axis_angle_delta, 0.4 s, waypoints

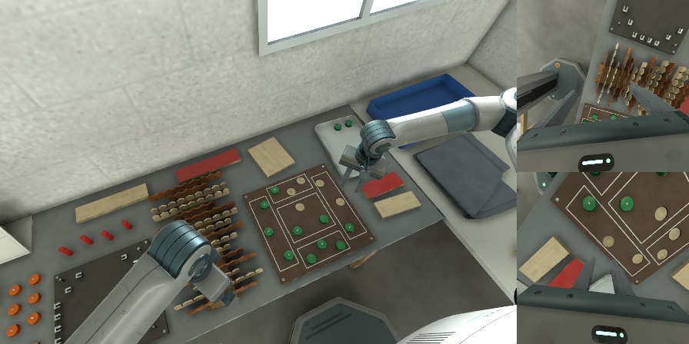R 541 -161 60, 0 0 -100, 80 60 0, 37. L 404 360 217, 0 0 -100, 90 43 0, 128. Base. Camera 245 292 880, 50 -19 -85, -41 -91 -3

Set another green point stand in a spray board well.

right position: 4.6 -11.2 0.0; rotation: 0.00 -0.02 1.00 14.2
left position: 0.0 0.0 0.0
base: 0.0 0.0 0.0
